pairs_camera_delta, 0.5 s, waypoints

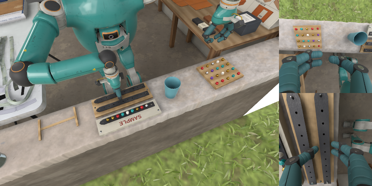R -109 1 799, 6 56 83, -35 -76 54, 32, tips 0 -27 145, 12 23 146, -12 22 147. L 312 -217 659, 5 57 82, -93 32 -16, 14, tips 0 16 130, 12 -15 131, -12 -15 131. Base. Camera 679, -5 -57 -82

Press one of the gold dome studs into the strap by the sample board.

R: position x=-4 y=-17 z=-25 grip=+1 thumb thumb_x=+0 thumb_y=+1 thumb_z=+0 index index_x=+0 index_y=+1 index_z=+0 middle middle_x=+0 middle_y=+2 middle_z=+0 | L: position x=+3 y=+1 z=+8 rotation rx=-0.2 ry=-1.6 rz=-2.4 grip=-1 thumb thumb_x=+0 thumb_y=+0 thumb_z=+0 index index_x=+0 index_y=-1 index_z=+0 middle middle_x=+0 middle_y=-1 middle_z=+0 | base forward=+0 left=+0 turn_left=+0.0
